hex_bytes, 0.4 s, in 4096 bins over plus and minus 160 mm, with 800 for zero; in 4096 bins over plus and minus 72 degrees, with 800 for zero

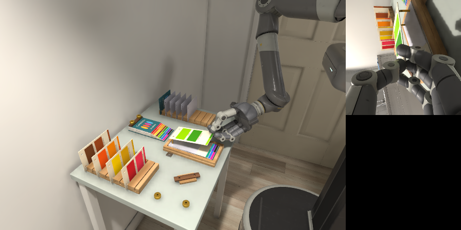R 159 513 703, -89 34 -31, 35 94 2, 0, tips 0 -6 174, 30 -3 173, 0 12 179, -30 -1 173. Base. Camera 599, 0 53 85, 100 1 0

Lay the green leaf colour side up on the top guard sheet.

818872843800800800FFF800800800800800800800800800800800800800800800
